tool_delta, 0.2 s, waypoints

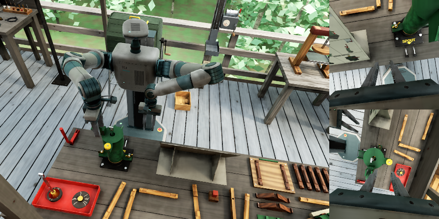R -244 830 644, 0 100 0, -6 0 -100, 50. L -18 1048 847, -3 98 -20, -99 0 14, 40. Base. Camera 1206, 6 72 69, 100 -8 0

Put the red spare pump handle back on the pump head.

R448461493500500476500 L500501500500500500500 B500500500
